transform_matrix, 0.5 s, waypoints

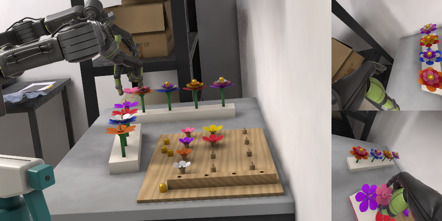R 482 -249 172, 1 0 -100, 100 -9 1, 36, tips 15 11 125, 15 79 126, 7 43 71, -10 40 63, -21 40 57. L 646 35 236, 0 0 -100, -100 0 0, 96, tips 15 12 123, 21 -106 124, 4 -106 125, -13 -107 122, -28 -104 102. Base. Camera -356 -1619 482, 56 79 -24, 80 -59 -10
right matrix: 0.086 0.996 0.008 0.482 0.996 -0.086 0.001 -0.249 0.002 0.008 -1.000 0.172; gripper: 0.036; thumb: 0.015 0.011 0.125; index: 0.015 0.079 0.126; middle: 0.007 0.043 0.071; ring: -0.010 0.040 0.063; little: -0.021 0.040 0.057
left matrix: 0.000 -1.000 -0.002 0.646 -1.000 0.000 0.003 0.035 -0.003 0.002 -1.000 0.236; gripper: 0.096; thumb: 0.015 0.012 0.123; index: 0.021 -0.106 0.124; middle: 0.004 -0.106 0.125; ring: -0.013 -0.107 0.122; little: -0.028 -0.104 0.102
base: 0.000 0.000 0.000

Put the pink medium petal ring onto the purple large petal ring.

right matrix: 0.098 0.995 0.012 0.476 0.995 -0.098 -0.004 -0.221 -0.003 0.012 -1.000 0.157; gripper: 0.021; thumb: 0.016 0.013 0.125; index: 0.015 0.077 0.125; little: -0.021 0.039 0.058
left matrix: 0.000 -1.000 -0.001 0.646 -1.000 0.000 0.001 0.036 -0.001 0.001 -1.000 0.236
